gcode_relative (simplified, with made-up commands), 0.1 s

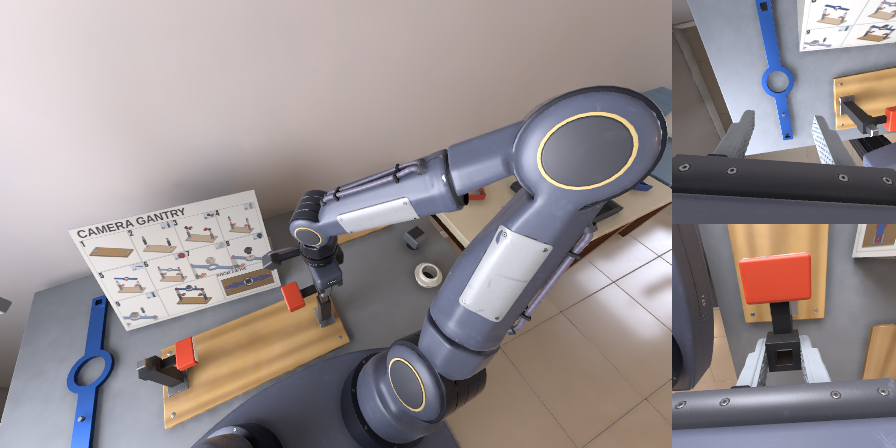R 305 -113 207, 0 0 -100, 100 2 0, 31. L 439 441 322, 0 0 -100, -27 -96 0, 62. Base. Camera 42 -30 759, 57 -25 -78, -41 -91 0

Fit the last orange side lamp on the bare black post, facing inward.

T1 G91 G1 X-0.4 Y-0.5 Z-1.8 A0.0 B0.0 C0.0 S0.1
